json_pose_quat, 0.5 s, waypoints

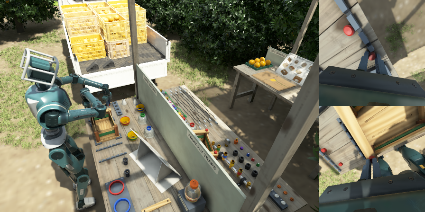R 285 114 167, 0 0 -100, -28 -96 0, 7. L 486 356 16, 0 0 -100, 72 70 0, 21. Base. Camera 243 -1412 1297, 34 72 -61, 90 -43 0
{"right": {"position": [0.285, 0.114, 0.167], "rotation": [0.001, 0.990, -0.141, 0.002], "gripper": 0.007}, "left": {"position": [0.486, 0.356, 0.016], "rotation": [0.000, 0.389, 0.921, 0.002], "gripper": 0.021}, "base": [0.000, 0.000, 0.000]}

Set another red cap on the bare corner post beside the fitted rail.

{"right": {"position": [0.291, 0.087, 0.187], "rotation": [0.003, 0.990, -0.141, -0.002], "gripper": 0.038}, "left": {"position": [0.482, 0.331, 0.060], "rotation": [0.000, 0.437, 0.899, 0.001], "gripper": 0.000}}
